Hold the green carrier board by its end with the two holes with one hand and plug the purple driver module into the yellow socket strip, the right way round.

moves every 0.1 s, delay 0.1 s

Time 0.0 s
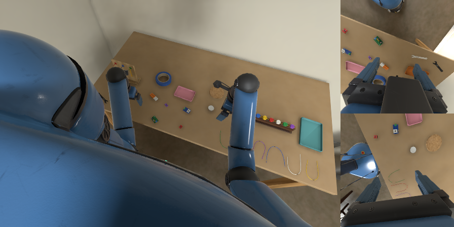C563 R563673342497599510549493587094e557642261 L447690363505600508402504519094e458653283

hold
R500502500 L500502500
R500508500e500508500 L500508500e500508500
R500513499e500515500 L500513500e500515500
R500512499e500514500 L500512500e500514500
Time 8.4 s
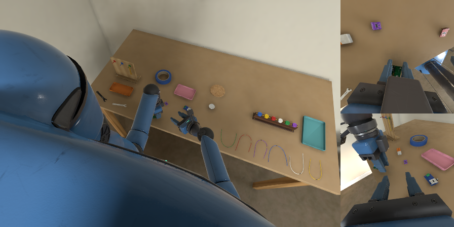C563 R506707351444550566576500565045e549651237 L482721358508599494526492404029e462653284

L514500487497541489500
L514500487498541488500
L513499487498541487500
L513499488499540486500
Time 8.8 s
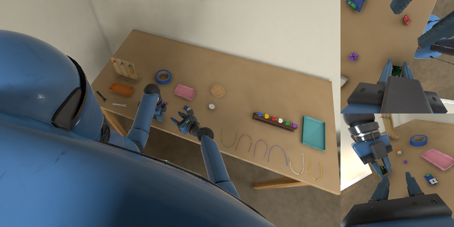C563 R506707351444550566576500565045e549651237 L488720353518597481463489408029e462653286

L512502489500536486500
L510504491501529487500
L506507494501518492500
L502510497501507497500
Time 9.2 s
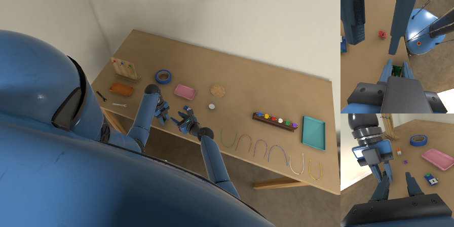C563 R506707351444550566576500565045e549651237 L492722349524593473426500433029e463652288

L500510499500502499500
L500508500
L500505501
L500503500
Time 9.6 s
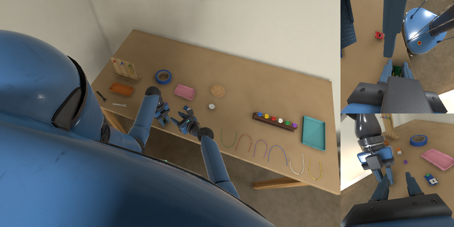C563 R506707351444550566576500565045e549651237 L492726349525593472425500434029e463652289

hold
hold
L500500500500500500510
L500500500500500500509
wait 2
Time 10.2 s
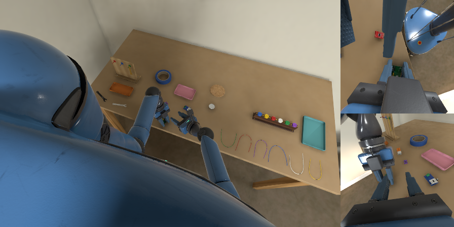C563 R506707351444550566576500565045e549651237 L492726349525593473425500434034e463652289

hold
hold
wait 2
L500491500
L500482501500498501492
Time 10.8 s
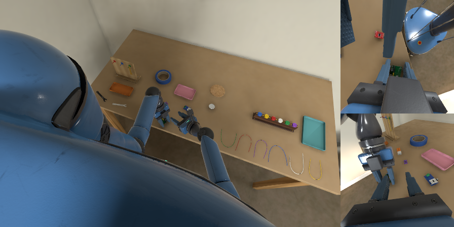C563 R506707351444550566576500565045e549651237 L492725349525593473425501434038e463652288

L500483503498490503500
L500488506495481506500
L500494512493470509500
R499500500 L501498516491461512500
